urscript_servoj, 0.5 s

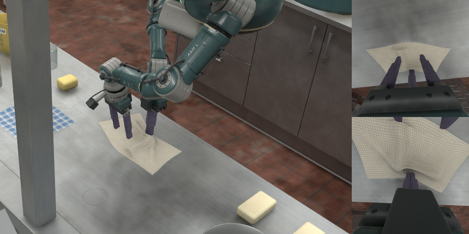R joints 44 1 -112 75 -137 62 -128, 194 18 18, 4 3 -100, 69 -73 1, 0. L joints 31 20 -58 77 49 -82 -95, 278 89 68, -16 -14 -98, 66 -75 0, 52. Torso joints 828. Camera 226 1473 1077, -6 -82 -56, -100 1 9
servoj([0.7719, 0.0191, -1.9496, 1.3148, -2.3938, 1.0856, -2.2291]) # right
rq_move(255) # right
servoj([0.5393, 0.3543, -1.0109, 1.3460, 0.8568, -1.4281, -1.6632]) # left
rq_move(89) # left
set_torso([0.828])

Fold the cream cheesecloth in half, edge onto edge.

servoj([0.8088, 0.0633, -1.9058, 1.4565, -2.3942, 1.1820, -2.2016]) # right
rq_move(240) # right
